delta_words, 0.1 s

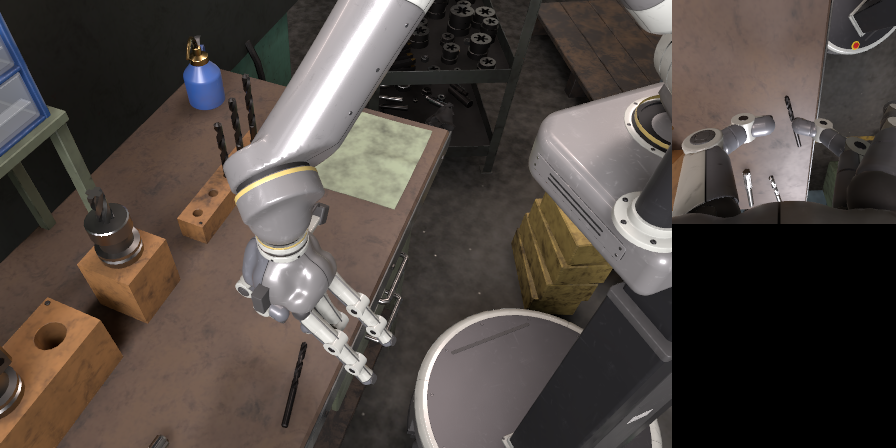R -56 680 394, 2 100 -1, 88 -3 -47, 21, tips 0 -23 158, 30 125 157, 0 20 160, -30 125 157. Camera 1614, 0 76 65, 100 0 0

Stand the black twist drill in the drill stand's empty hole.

R right 1 down 16 near 12 ccw 9t500500500i500500500m500500500r500500500
